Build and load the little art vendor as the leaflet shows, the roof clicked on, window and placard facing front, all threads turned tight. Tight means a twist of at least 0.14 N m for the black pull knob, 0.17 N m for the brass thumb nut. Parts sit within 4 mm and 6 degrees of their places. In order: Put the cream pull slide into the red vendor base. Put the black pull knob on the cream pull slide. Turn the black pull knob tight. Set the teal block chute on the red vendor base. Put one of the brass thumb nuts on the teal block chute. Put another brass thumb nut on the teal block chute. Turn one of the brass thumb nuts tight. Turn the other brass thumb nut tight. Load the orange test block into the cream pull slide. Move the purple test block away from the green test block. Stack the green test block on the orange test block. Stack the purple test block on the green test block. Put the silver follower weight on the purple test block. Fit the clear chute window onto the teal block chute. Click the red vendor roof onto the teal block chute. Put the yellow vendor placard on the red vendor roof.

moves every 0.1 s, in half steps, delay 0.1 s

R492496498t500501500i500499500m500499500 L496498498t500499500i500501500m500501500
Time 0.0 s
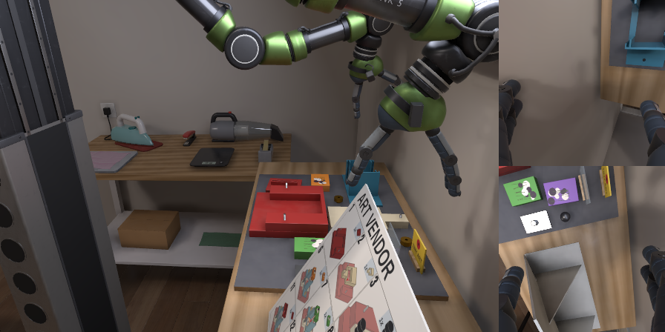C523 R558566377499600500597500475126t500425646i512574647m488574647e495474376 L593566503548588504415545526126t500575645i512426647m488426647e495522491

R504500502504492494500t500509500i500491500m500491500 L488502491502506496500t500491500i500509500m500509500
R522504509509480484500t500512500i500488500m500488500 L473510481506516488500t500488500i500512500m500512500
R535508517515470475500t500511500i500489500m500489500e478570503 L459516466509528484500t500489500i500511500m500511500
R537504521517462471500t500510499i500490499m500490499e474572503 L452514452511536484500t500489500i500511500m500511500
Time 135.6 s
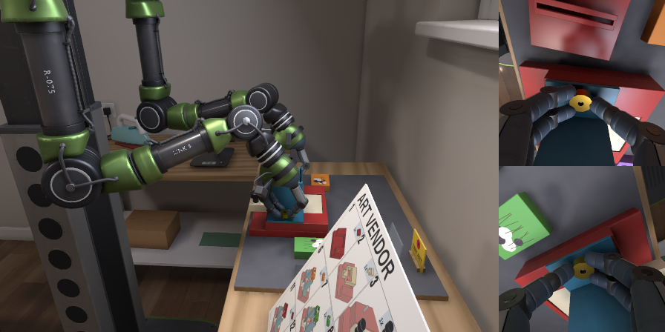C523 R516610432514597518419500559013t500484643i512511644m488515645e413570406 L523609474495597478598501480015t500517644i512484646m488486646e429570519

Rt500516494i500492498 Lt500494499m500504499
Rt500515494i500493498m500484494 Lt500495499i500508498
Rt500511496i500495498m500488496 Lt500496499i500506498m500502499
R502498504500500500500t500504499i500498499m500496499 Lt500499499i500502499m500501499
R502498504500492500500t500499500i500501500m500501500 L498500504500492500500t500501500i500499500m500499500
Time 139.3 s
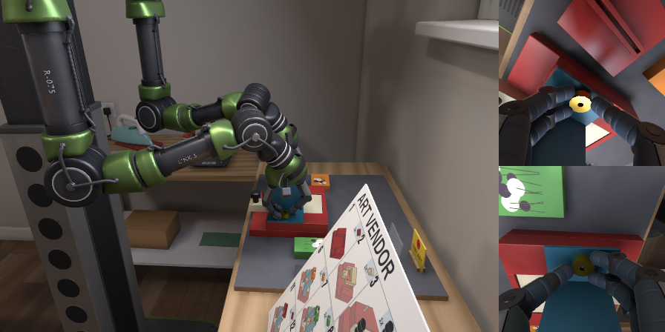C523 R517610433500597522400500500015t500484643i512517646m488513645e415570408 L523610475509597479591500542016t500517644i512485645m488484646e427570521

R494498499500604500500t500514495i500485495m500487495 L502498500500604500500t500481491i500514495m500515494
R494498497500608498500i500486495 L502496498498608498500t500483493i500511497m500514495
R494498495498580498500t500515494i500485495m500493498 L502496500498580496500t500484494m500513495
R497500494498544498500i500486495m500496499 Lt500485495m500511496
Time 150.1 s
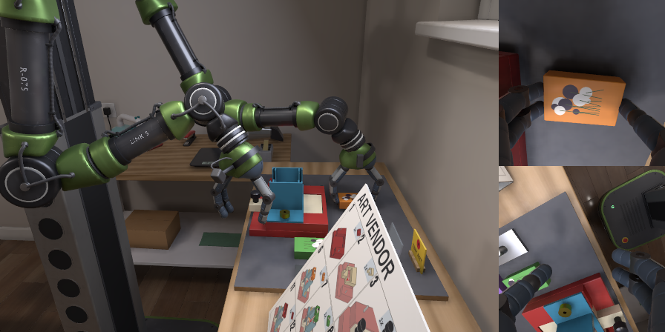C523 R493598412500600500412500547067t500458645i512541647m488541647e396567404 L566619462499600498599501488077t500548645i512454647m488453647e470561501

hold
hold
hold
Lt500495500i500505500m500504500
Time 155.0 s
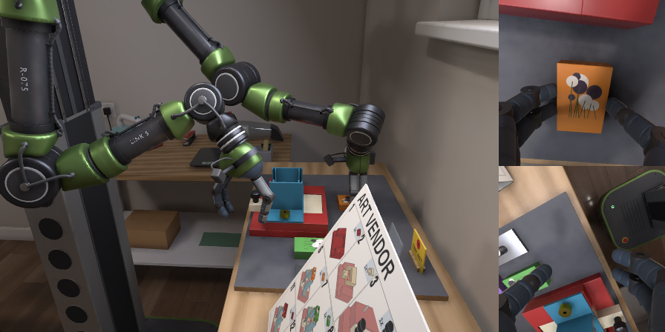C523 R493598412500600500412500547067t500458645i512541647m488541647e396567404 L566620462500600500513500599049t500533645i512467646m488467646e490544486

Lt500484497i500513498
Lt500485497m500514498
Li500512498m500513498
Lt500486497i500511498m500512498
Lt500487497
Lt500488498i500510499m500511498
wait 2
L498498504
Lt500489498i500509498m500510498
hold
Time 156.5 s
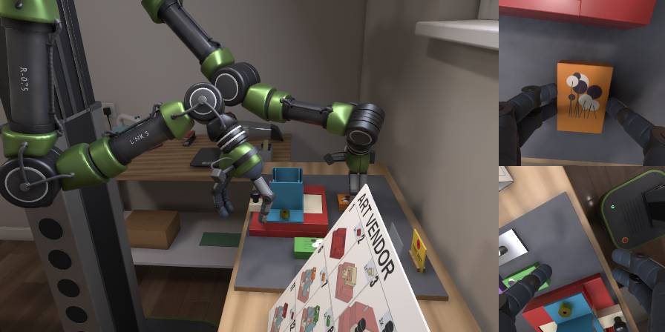C523 R493598412500600500412500547067t500458645i512541647m488541647e396567404 L566617462500600500513500599049t500534645i512467647m488468647e489544486

L472418477500530500500
L450410455500556500500
L427414437500578500500
L410426432500594500500
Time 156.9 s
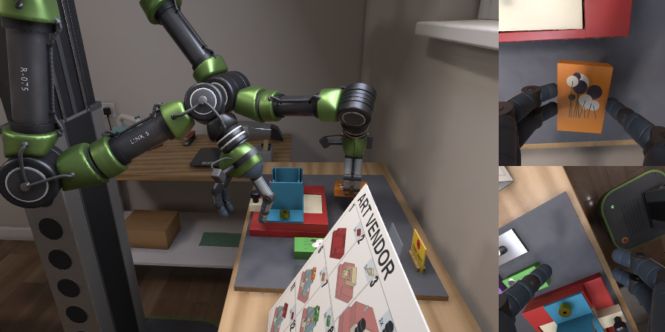C523 R493598412500600500412500547067t500458645i512541647m488541647e396567404 L561605457500600499534500594049t500534645i512467647m488468647e483549487

L403432439500600500500
L399436459500602500500
L395438483500604500500
L391438508500604500500
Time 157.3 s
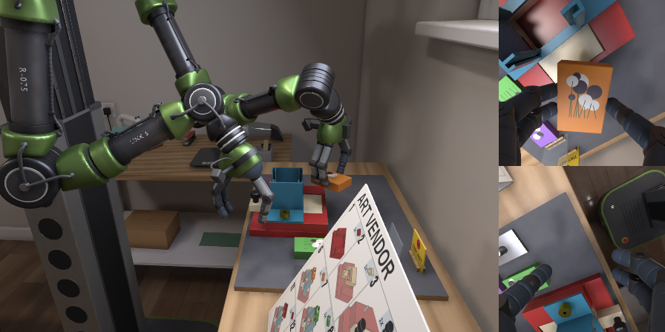C523 R493598411500600500412500547067t500458645i512541647m488541647e396567404 L544593447500600500581500559049t500533645i512467647m488468647e468559489

L389442528500602500500
L394456537500596500500
L406478538500584500500
L437504527500556500500
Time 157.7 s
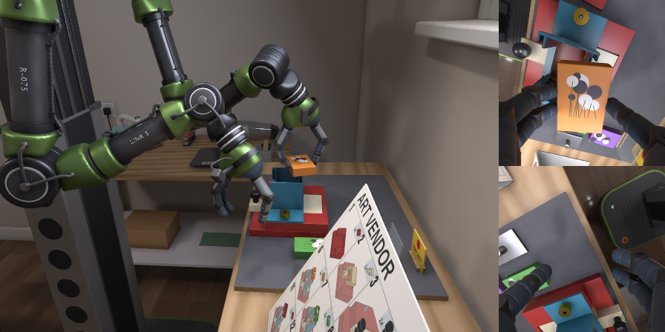C523 R493598412500600500412500547067t500458645i512541647m488541647e396567404 L526585451500600500600500503049t500533645i512467647m488468647e452566500

L469524515
L492524505
hold
L498504500500500502500
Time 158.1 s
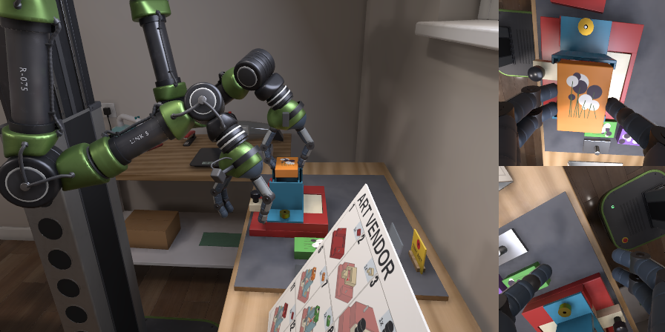C523 R493598412500600500412500547067t500458645i512541647m488541647e397567404 L520588453500600500599500485049t500533645i512467647m488468647e444569508

hold
hold
L496502502
L496508500502502500500
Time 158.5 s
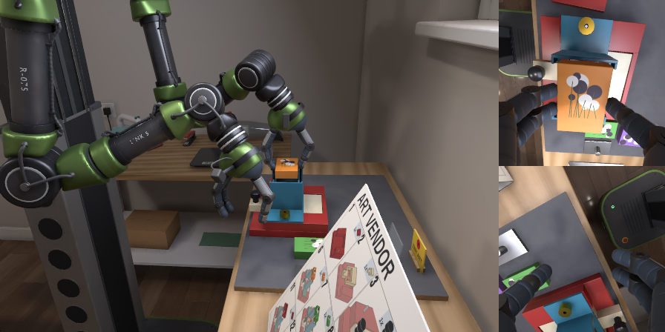C523 R493598412500600500412500547067t500458645i512541647m488541647e397567404 L520588453499600500599501485049t500533645i512467647m488468647e444569508

L496514500
L496518500
L498526502
L498538502
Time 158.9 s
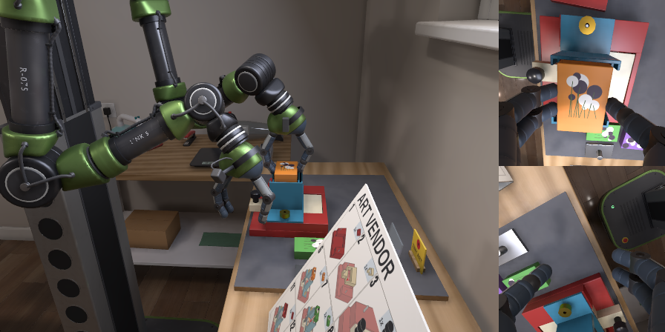C523 R493598412500600500412500547067t500458645i512541647m488541647e397567404 L519591453499600501599501484049t500533645i512467647m488468647e444569508

L498552502
L498560502
L498564502
L498562502
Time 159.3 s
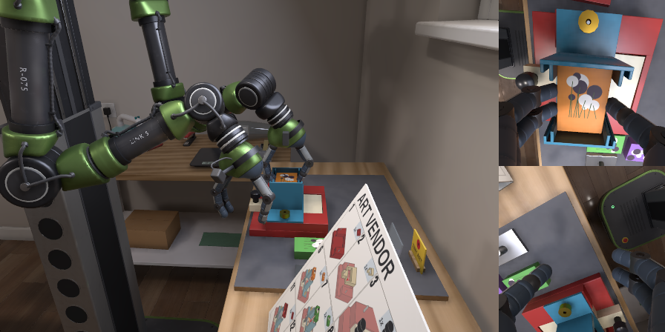C523 R493598412500600500412500547067t500458645i512541647m488541647e397567404 L519600453499600501599501484049t500533645i512467647m488468647e441569510

L498556502498500500500
L498546502
L498528500
hold
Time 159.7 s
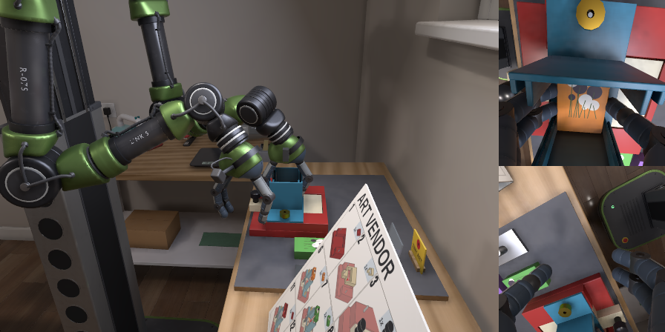C523 R493598412500600500412500547067t500458645i512541647m488541647e397567404 L519609453499600500599501484049t500534645i512467647m488468647e439570512

hold
hold
R512500499498508500500 Lt500492499i500507499m500508499
R530502497498520500500 Lt500497500i500502500m500503500
R567506494500542500500 Lt500501500i500499500m500499500
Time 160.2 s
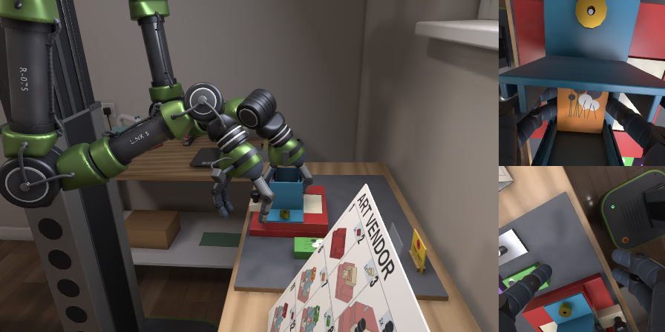C523 R494598411500600500413500549067t500458645i512541647m488541647e399568404 L519610453499600500599501484050t500534645i512467647m488467647e439570512

R597510491500560500500 Lt500502500i500498500m500498500
R626512487500576500500 Lt500503500i500497500m500497500
R640514486500584500500 L500496502t500504500i500496500m500496500
R644514485500588500500 L500484502t500506500i500494500m500494500
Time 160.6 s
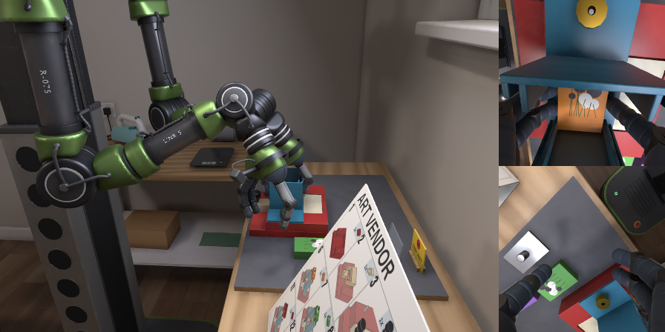C523 R511600409500600500436500577067t500458645i512541647m488541647e423570409 L519610453499600500599501484055t500536645i512465647m488465647e439570512

R644512485498588500500 L498466502
R644512483498588500500 L498438500
R642514484498586498500 L496412500
R624526485498576498500 L500394504
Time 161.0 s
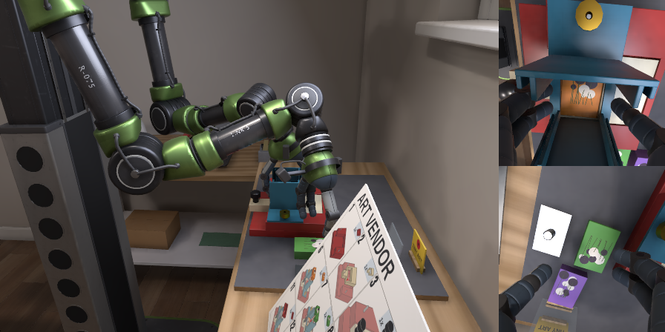C523 R534602407499600500477500597067t500458645i512541647m488541647e447566412 L520605453499600500599501484064t500541645i512460647m488460647e440570512

R599540489500562498500 L503394514500496500500t500504500i500496500m500496500
R559548493500540500500 L520426548500486500500t500512500i500488500m500487500
R526544496 L535468583502476500500t500514500i500486500m500485500
R502528500 L548504613502468500500
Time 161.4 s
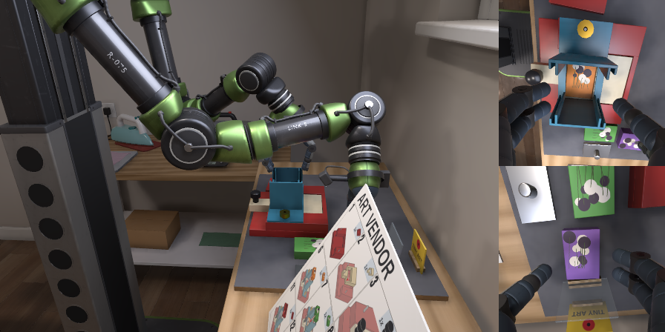C523 R554609405499600500518500598067t500458645i512541647m488541647e471554414 L522588458499600500599501489079t500548645i512453647m488453647e444569509

R496512502 L553522625500464500500
L554532621500464500500
L547538607500468498500
L532540571502478498500i500499500
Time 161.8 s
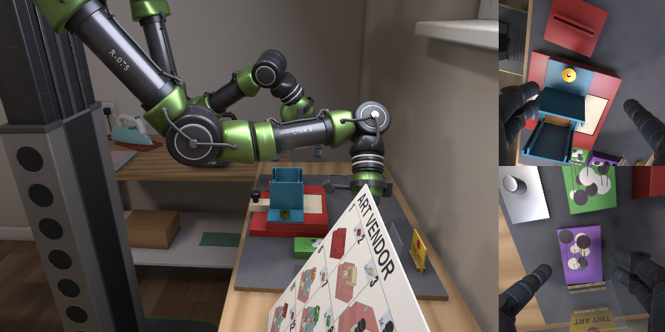C523 R553612405499600500519500598067t500458645i512541647m488541647e471554414 L530591476499600499600501507094t500556645i512445647m488445647e443569512

L515540537
L503526512
L498514502
R498498500
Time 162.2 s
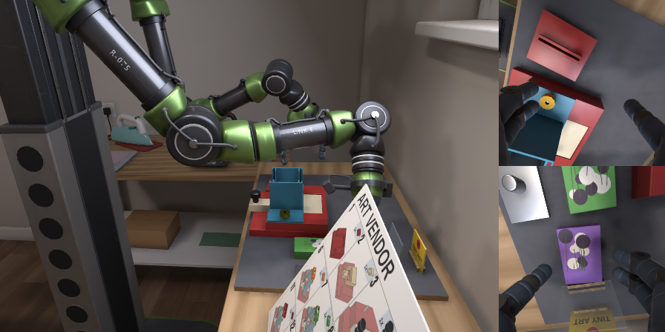C523 R554612405499600500519500598067t500458645i512541647m488541647e471554414 L534597485499600500599501516094t500556645i512445647m488445647e442570514

hold
hold
hold
hold
hold
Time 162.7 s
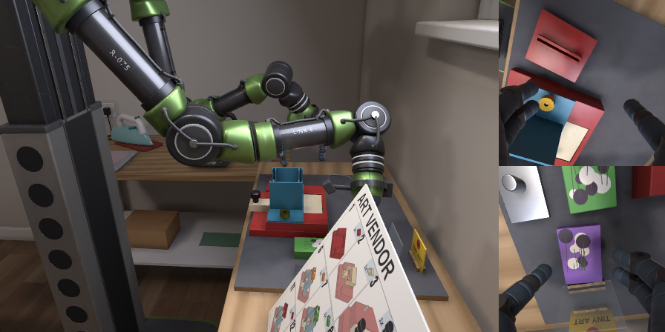C523 R554612405499600500519500598067t500458645i512541647m488541647e471554414 L534598485500600500599500516094t500556645i512445647m488445647e441570514

L498498498
hold
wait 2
R498514500
R498530500
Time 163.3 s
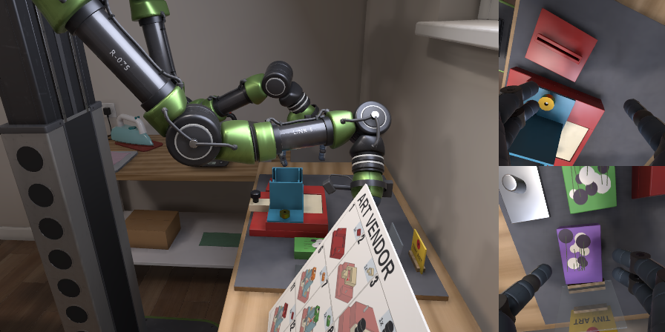C523 R554612405499600500519500598067t500458645i512541647m488541647e471554414 L534598485500600500599500516094t500556645i512445647m488445647e442570514

R498542500
R498540500500500498500
R498528498
hold
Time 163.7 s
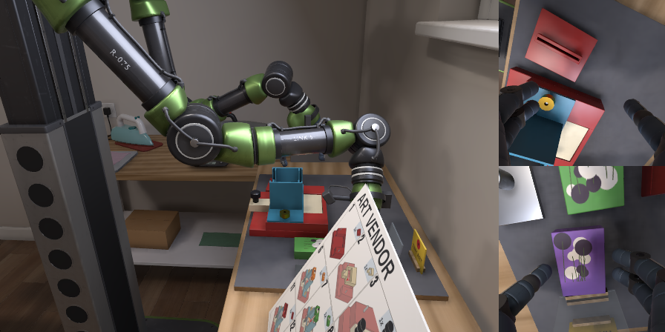C523 R554619405500600500519500598067t500458645i512541647m488541647e471554414 L534598485500600500599500516094t500556645i512445647m488445647e442570514

hold
Rt500504500i500496500m500496500
Rt500505500i500495500m500495500
Rt500505500m500495500
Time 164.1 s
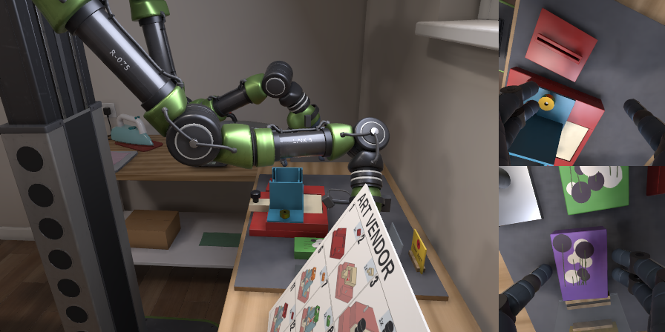C523 R554620405500600500519500598064t500459645i512540647m488540647e471554413 L534598485500600500599500516094t500556645i512445647m488445647e442570514

Rt500505500i500495500m500495500
Rt500505500i500495500m500495500
Rt500502500i500499500m500499500
Rt500507499i500494499m500494499
Rt500513497i500490498m500490498
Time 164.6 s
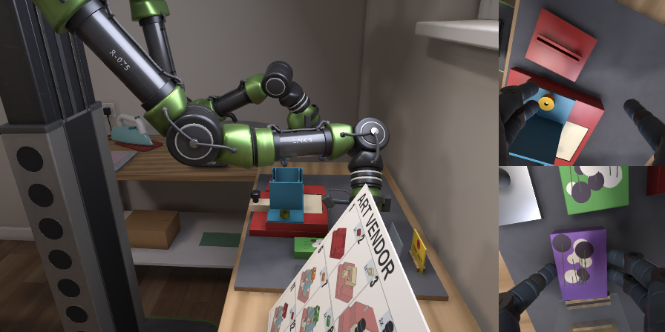C523 R554620405500600500519500598052t500465645i512534647m488534647e471554413 L534598485500600500599500516094t500556645i512445647m488445647e442570514

Rt500518495i500486497m500486497
Rt500516496
Rt500516496i500486497m500486497
Rt500515497
Rt500514498i500487498m500487498
hold
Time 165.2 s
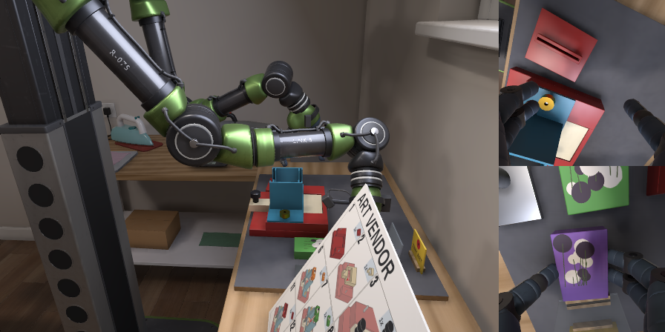C523 R554620405500600500519500598049t500468645i512533646m488533646e471554413 L534598485500600500599500516094t500556645i512445647m488445647e442570514

R498496502t500513497i500488498m500488498
R498482502t500513497i500489498m500489498
R498462502t500512497i500490498m500490498
R501432510t500511498i500491498
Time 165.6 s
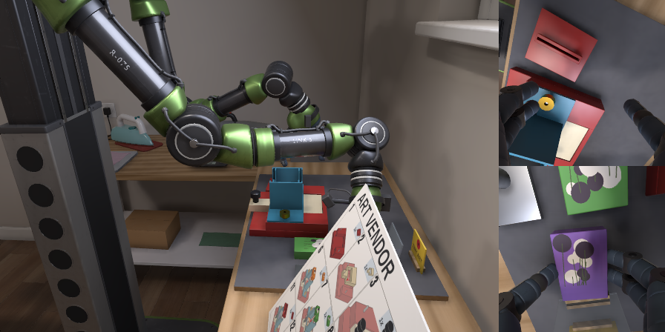C523 R554619405500600500519500598049t500467645i512533647m488533646e471554414 L534598485500600500599500516094t500556645i512445647m488445647e442570514

R506412527m500491498
R517412562
R526432597
R533468621
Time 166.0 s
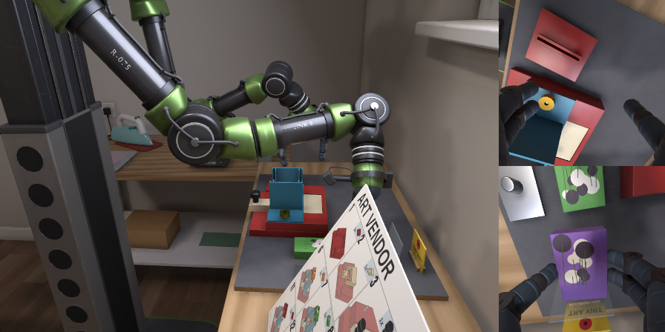C523 R556605411501600500519500598049t500467645i512533646m488533646e474552417 L534598485500600500599500516094t500556645i512445647m488445647e442570514

R535502626
R527542599t500512497i500490498m500490498
R515568562
R504574526
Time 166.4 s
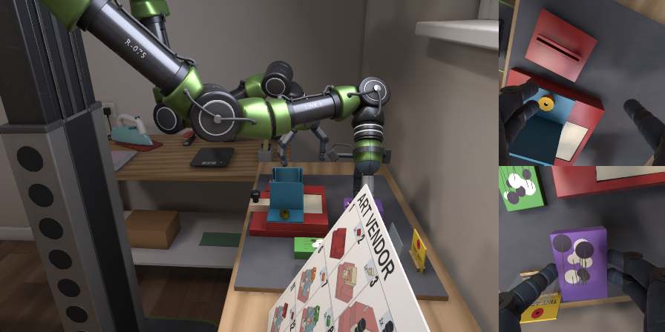C523 R561605429500600499519501598049t500467645i512533646m488533646e480545425 L534598485500600500599500516094t500556645i512445647m488445647e442570514

R499560508m500489498
R498534500
hold
Rt500513497i500489498
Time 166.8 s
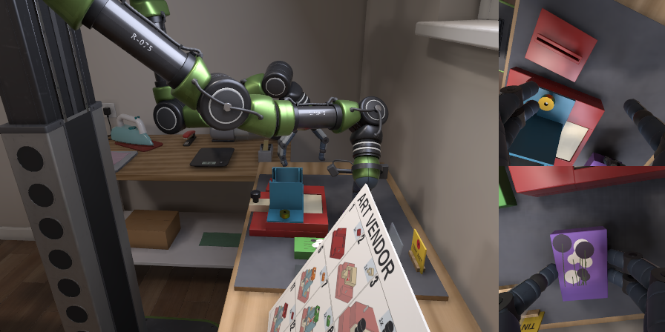C523 R562617432500600500519500598049t500467645i512533646m488533646e484542427 L534598485500600500599500516094t500556645i512445647m488445647e442570514

R498498500
hold
hold
R498504500502500500500
R498510498
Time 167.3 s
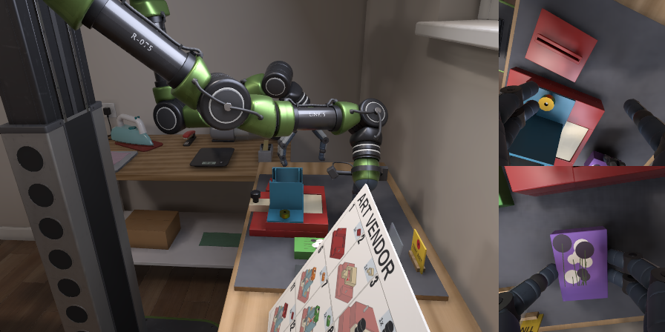C523 R562617433500600500519500598049t500467645i512533646m488533646e484541427 L534598485500600500599500516094t500556645i512445647m488445647e442570514

R496514498502500502500
R496514498
hold
hold
